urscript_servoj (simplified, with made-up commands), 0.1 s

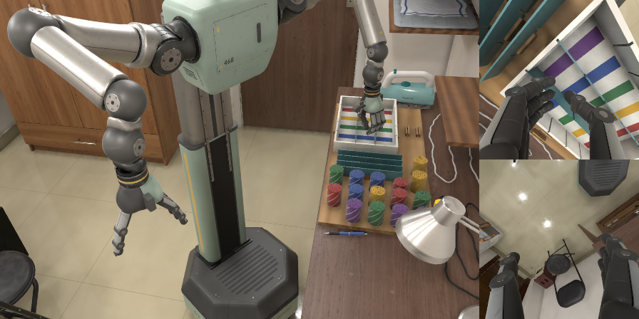R joints -12 119 3 105 -72 24 23, 420 -523 1187, 0 0 -100, 0 100 0, 126, tips 0 -75 145, 23 74 147, 0 74 147, -23 74 147. L joints 38 96 -94 110 -30 -12 87, 249 526 862, 8 -2 -100, -98 16 -9, 14, tips 0 17 145, 23 -15 147, 0 -15 147, -23 -15 147. Torso joints 885. Base. Camera 1081 -757 1880, -63 47 -61, 64 76 -7
right: servoj([-0.2063, 2.0745, 0.0455, 1.8406, -1.2521, 0.4249, 0.4037])
right: rq_move(0)
right: set_thumb([0.000, -0.075, 0.145])
right: set_index([0.023, 0.074, 0.147])
right: set_middle([0.000, 0.074, 0.147])
right: set_ring([-0.023, 0.074, 0.147])
left: servoj([0.6649, 1.6713, -1.6400, 1.9185, -0.5224, -0.2027, 1.5271])
left: rq_move(226)
left: set_thumb([0.000, 0.017, 0.145])
left: set_index([0.023, -0.015, 0.147])
left: set_middle([0.000, -0.015, 0.147])
left: set_ring([-0.023, -0.015, 0.147])
set_torso([0.885])
set_base([0.000, 0.000, 0.0000])

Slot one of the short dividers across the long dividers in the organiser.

left: servoj([0.6632, 1.6511, -1.6210, 1.9505, -0.5356, -0.2303, 1.4020])
left: rq_move(225)
set_base([0.000, 0.000, -0.0001])
